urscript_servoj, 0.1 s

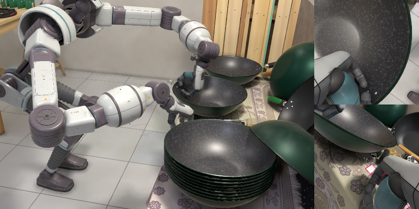R joints 85 57 -54 117 50 -59 26, 747 -199 552, 4 2 -100, 87 48 4, 0, tips 24 46 133, 28 68 136, 8 54 83. L joints 128 33 -94 92 100 -96 39, 687 92 624, -80 23 -55, -50 24 83, 3, tips 24 -41 133, 27 -75 135, 9 -54 93. Torso joints 143. Base. Camera 923 -1478 1347, -20 87 -46, 97 23 2
servoj([1.4901, 0.9992, -0.9350, 2.0417, 0.8713, -1.0222, 0.4457]) # right
rq_move(255) # right
set_thumb([0.024, 0.046, 0.133]) # right
set_index([0.028, 0.068, 0.136]) # right
set_middle([0.008, 0.054, 0.083]) # right
servoj([2.2265, 0.5810, -1.6348, 1.5970, 1.7525, -1.6673, 0.6759]) # left
rq_move(248) # left
set_thumb([0.024, -0.041, 0.133]) # left
set_index([0.027, -0.075, 0.135]) # left
set_middle([0.009, -0.054, 0.093]) # left
set_torso([0.143])
set_base([0.000, 0.000, 0.0000])

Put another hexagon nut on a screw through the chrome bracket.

servoj([1.4913, 0.9994, -0.9343, 2.0425, 0.8727, -1.0239, 0.4457]) # right
set_thumb([0.025, 0.050, 0.131]) # right
set_index([0.028, 0.064, 0.133]) # right
set_middle([0.008, 0.054, 0.081]) # right
rq_move(249) # left
set_index([0.026, -0.075, 0.135]) # left
set_base([0.000, 0.000, 0.0001])
